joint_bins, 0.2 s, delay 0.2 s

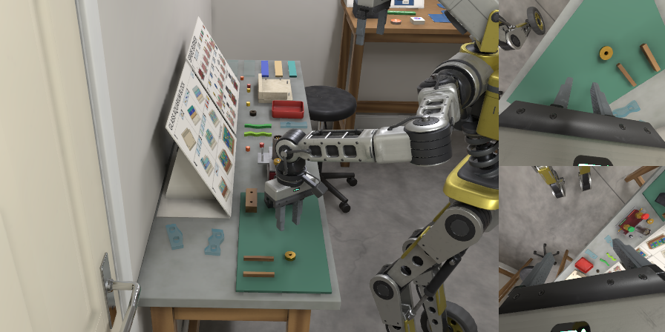R joints 132 7 -91 84 -49 98 -101, 339 36 363, 0 0 -100, 0 100 0, 110. L joints 70 112 -86 103 94 -74 -29, 231 569 66, 0 -1 -100, 34 94 -1, 35. Torso joints 416. Camera -366 1484 889, 53 -67 -52, -78 -62 1

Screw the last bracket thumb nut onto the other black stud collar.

128 128 128 128 128 128 128 255 126 132 123 120 131 134 152 80 128
